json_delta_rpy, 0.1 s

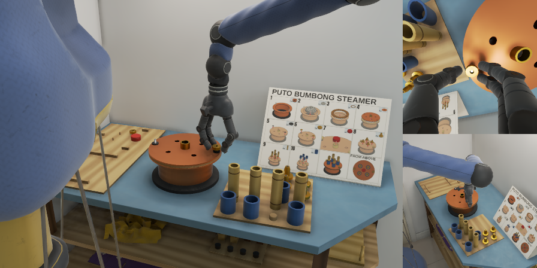R 562 -391 141, 0 -1 -100, 56 83 -1, 33, tips 0 -28 177, 15 27 178, -15 28 178. Base. Camera -616 -450 696, 91 9 -40, 10 -100 0

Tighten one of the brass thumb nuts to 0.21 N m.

{"arm": {"position": {"x": 0.9, "y": -0.2, "z": 0.3}, "rotation": {"roll": 0.2, "pitch": -0.2, "yaw": 9.9}}}
